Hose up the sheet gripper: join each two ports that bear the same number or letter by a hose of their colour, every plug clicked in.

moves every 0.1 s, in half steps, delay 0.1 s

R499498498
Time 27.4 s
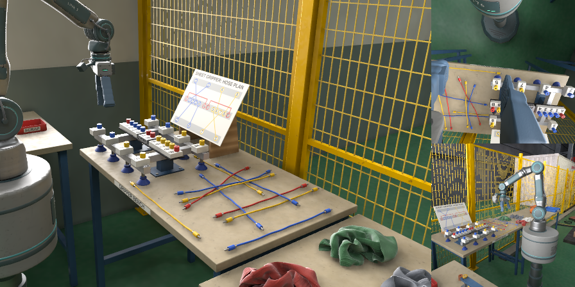C520 R400599622500600500455500589090e348488557

B504500500
B515502500
B530503501
B544505501
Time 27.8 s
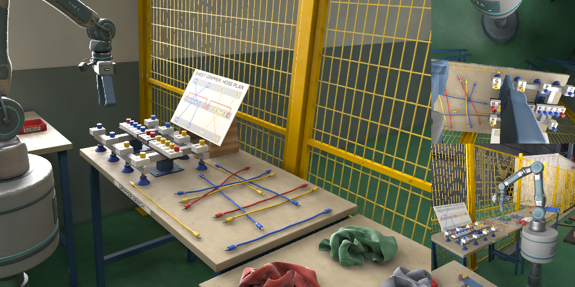C520 R402599623500600500455500589090e350488558

B555506501
B561507501
B563506502
B560506502
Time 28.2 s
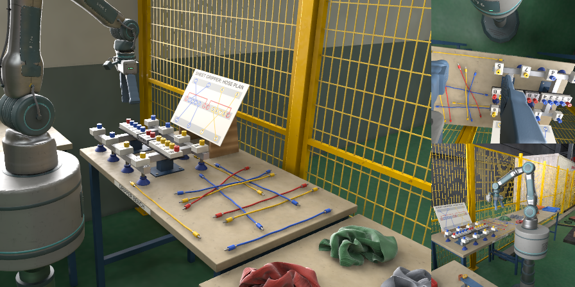C520 R422599636500600500454500589090e367488569

B553505501
R494496495 B541504501
B527503501
hold
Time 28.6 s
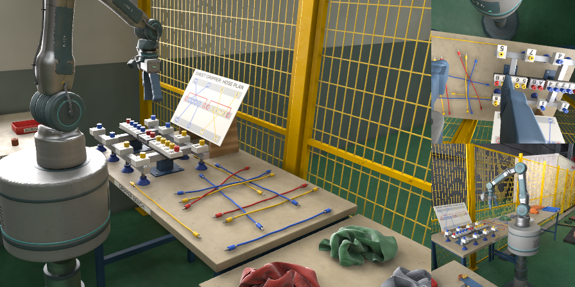C520 R438599647500600500454500589090e385488581

hold
hold
hold
hold
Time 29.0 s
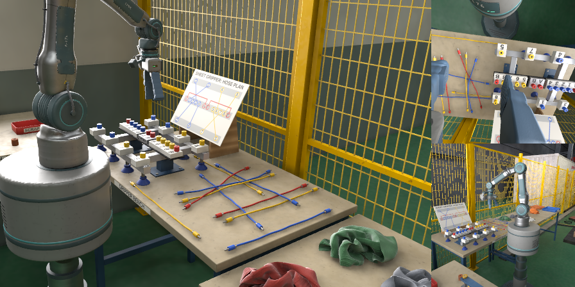C520 R438599647500600500454500589090e387488582

hold
hold
R499500496500500500460
R512518489495504506460
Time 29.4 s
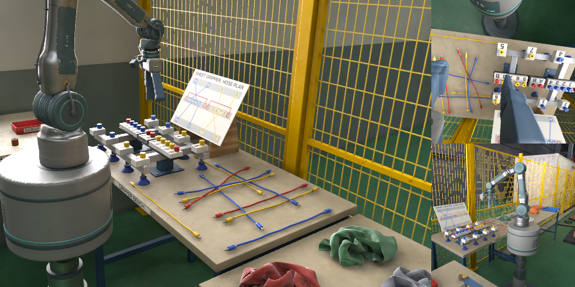C520 R439599648500600500454500589090e387488582

R530538481491508514460
R551564471486512522460
R565582463484514526466
R572594456481514528500
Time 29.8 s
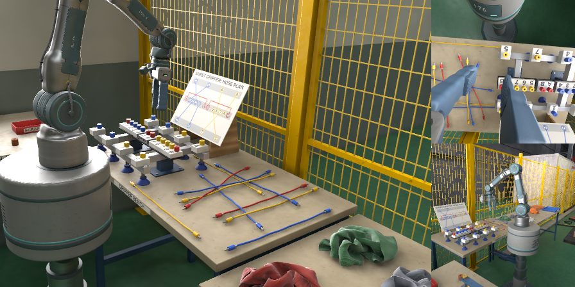C520 R446608644489599493459502591050e396490590

R573596455484512529500
R573596455485510528500
R575594456490508527500
R576594458491506526500
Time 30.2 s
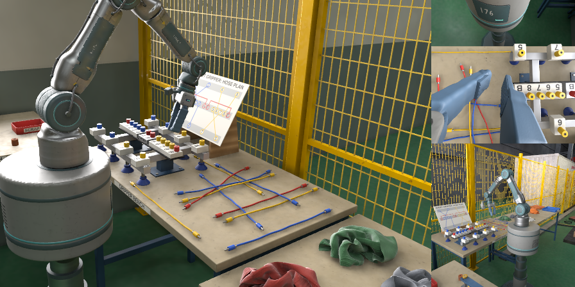C520 R461628636467593484466504594024e422502604

R577596460495506523500
R575596461496504522500
R572590463500502520500
R561576468501502514500
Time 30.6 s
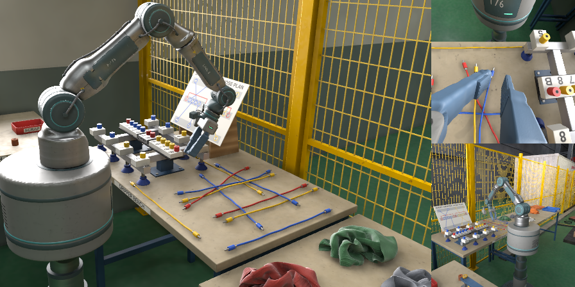C520 R477648628450585482469502595024e448522608

R545558477500500510500
R523530488
R506510495500500500500
hold
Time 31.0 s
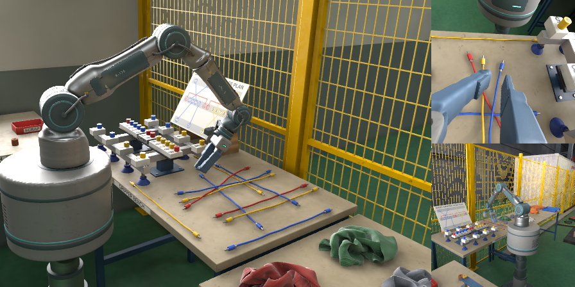C520 R486658624444581482470500595024e460538608

hold
hold
hold
R498496501
R498494501
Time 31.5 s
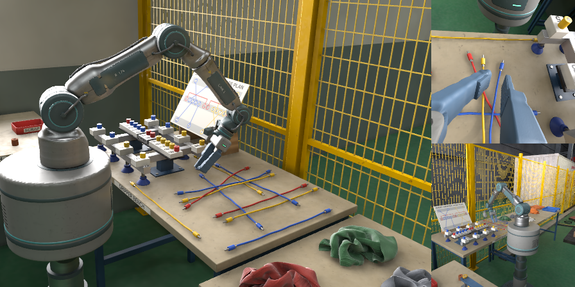C520 R485658624444581483470500595024e460538607

hold
hold
hold
R464518491492498523500
R431538483485498548500
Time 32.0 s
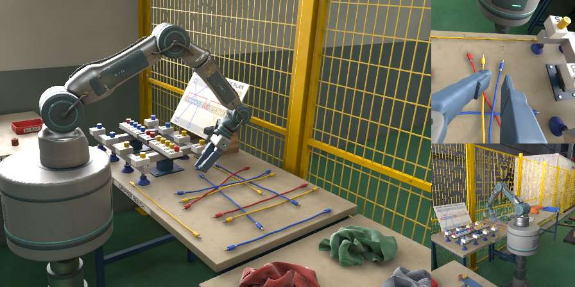C520 R486658624444581483470500595024e460537607

R410556478481498566500
R416556479480500568500
R440560484485500550500
R469558491493500527500
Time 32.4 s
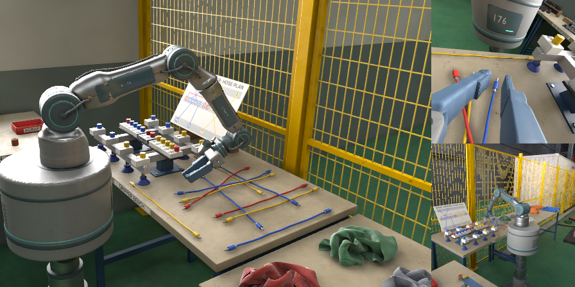C520 R471667621419552473469500595024e469560612

R488544497497500510500
R495532496
R497520500
R499512498
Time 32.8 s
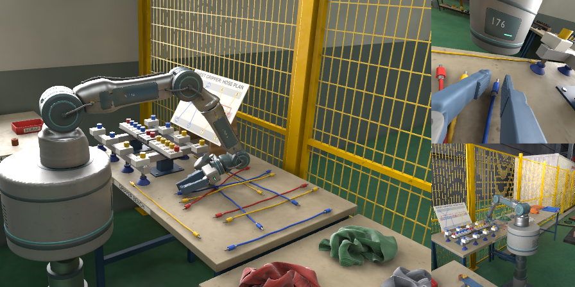C520 R467677619413540471469500595024e472575613

hold
hold
hold
R497502500
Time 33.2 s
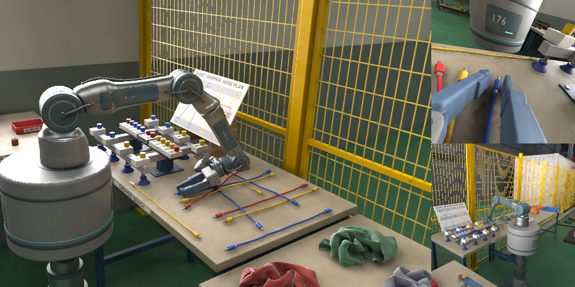C520 R467679619413540472469500595024e472576613

R497506500
hold
hold
R495504496
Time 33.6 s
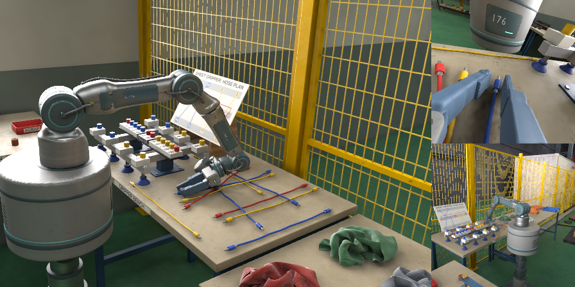C520 R467679619413540472469500595024e472577613

R495500494500500497495
R494500492
hold
hold
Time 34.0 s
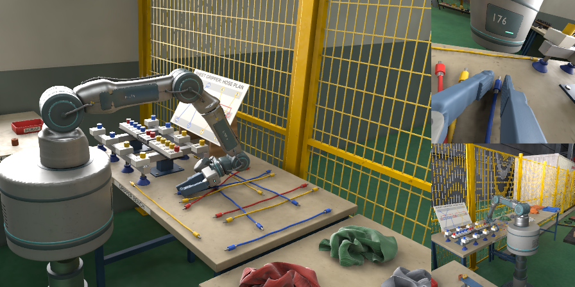C520 R467679619413541472469500595019e472576613

hold
R494500499500500500481
hold
hold
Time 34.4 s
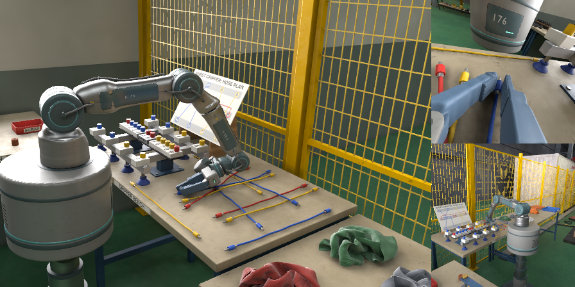C520 R467679618413541472469500595012e472575613

hold
R497498500
R499490498
R500478500
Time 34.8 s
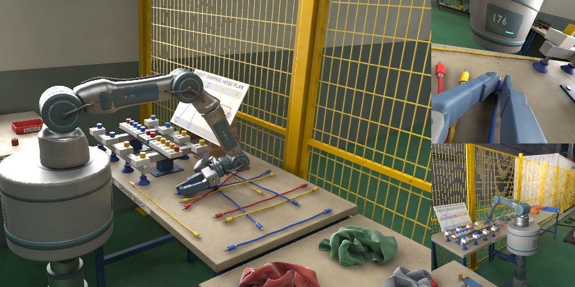C520 R467679618413541472469500595011e472575613

R507462503
R510454503
R507464503
hold
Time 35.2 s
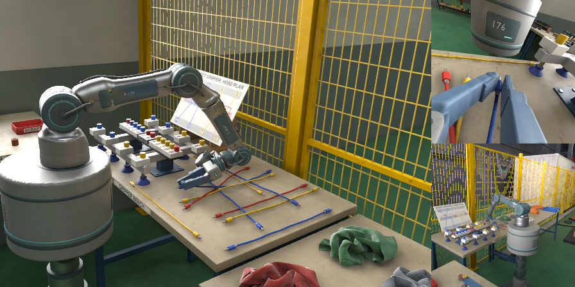C520 R468673619413541472469500595011e471571613

hold
hold
hold
R502456499
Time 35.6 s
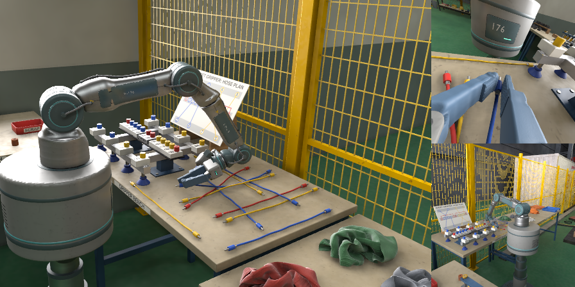C520 R468671619413541472469500595011e471570612

R506412498500498497500
R515374497503490490500
R519364496505482487500
R524360500509472479500
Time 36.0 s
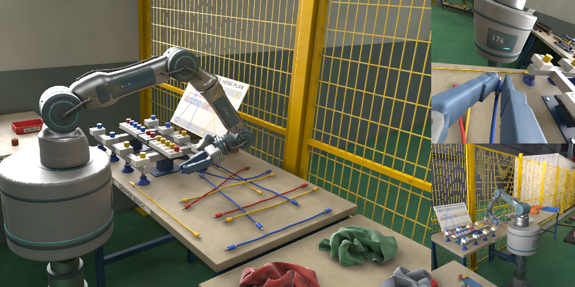C520 R471654619416545469465500594011e468557611

R524360502511464475500
R522358506516458471500
R520360508519456472500
R521360512523454471500
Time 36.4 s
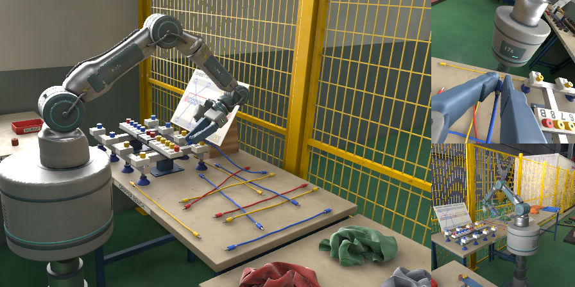C520 R476626620436563456443499582011e454531611

R519360516526450471500
R514360519529446472500
R508360521531442475500
R499362526534440478500
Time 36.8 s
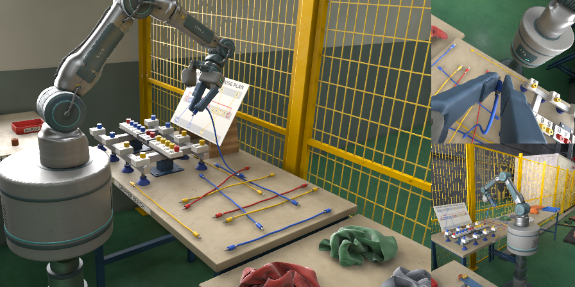C520 R480598623467582453417499556011e432508606

R487364529536436482500
R463372531538436485500
R436384534540438491500
R407406535542444497500
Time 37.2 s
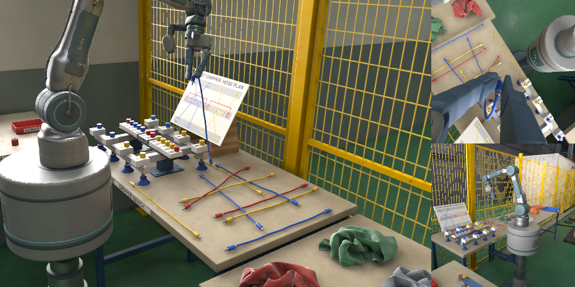C520 R475572630497595468401501514011e408493594

R385426536544450503500
R371444536545454507500
R364454534543458511500
R359462537539460514500
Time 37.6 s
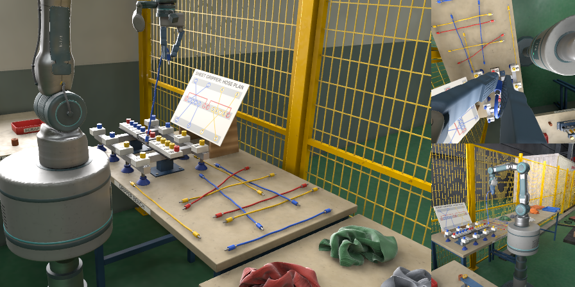C520 R452558637502600497402502479011e384487576

R359466540537458518500
R360472549533454518500
R363478556527448520500
R369486572518442514500
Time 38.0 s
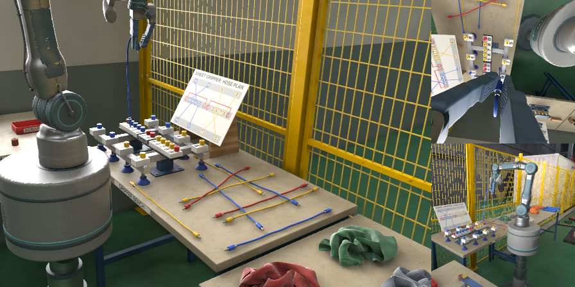C520 R424551645490598519413501450011e370488562

R377494583511436512500
R384502593505434506500
R391506598502436506500
R394508603501438504500
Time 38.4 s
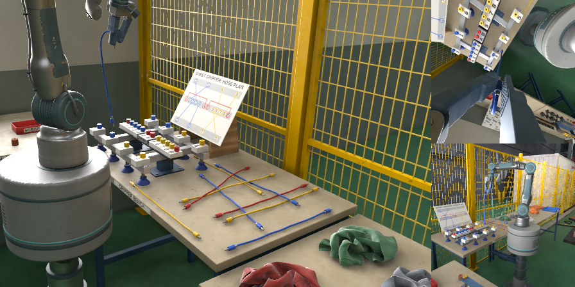C520 R400550661477596517443501418011e374488563

R397512604501442504500
R400514604500446503500
R400516604500448503500
R400516604501450502500
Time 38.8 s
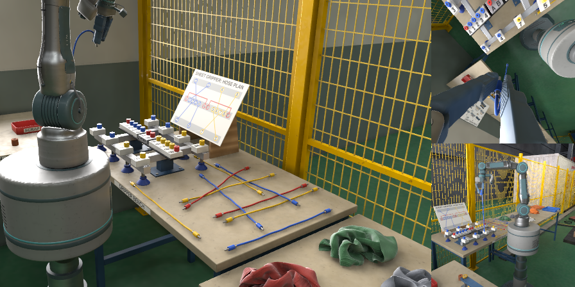C520 R380553682472596506480500402011e381487582

R403518602501454502500
R413518592502462503500
R429516576502468503500
R457510543504482502500
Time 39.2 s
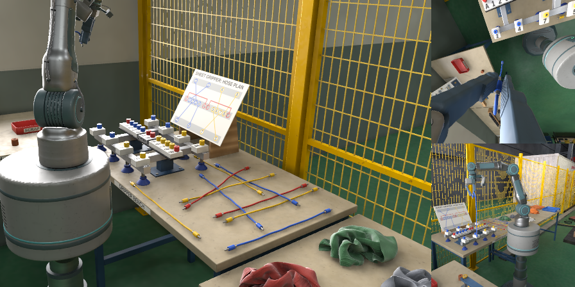C520 R361556701471596497511501401011e380492606

R482504516
hold
hold
R500500500498500501500
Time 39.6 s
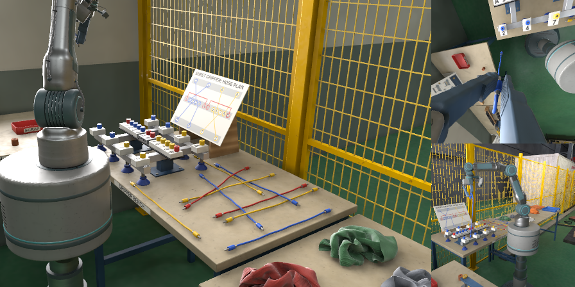C520 R357557705470595497516502401011e379495612

hold
hold
hold
hold
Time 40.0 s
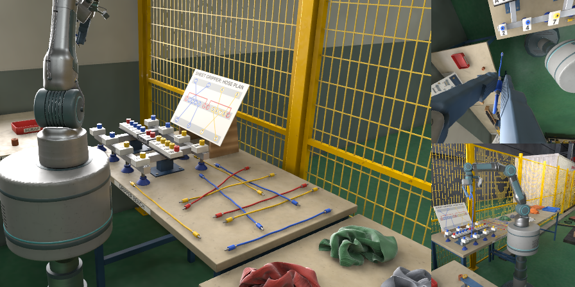C520 R357557706470595496517501401011e379495613

hold
hold
hold
hold
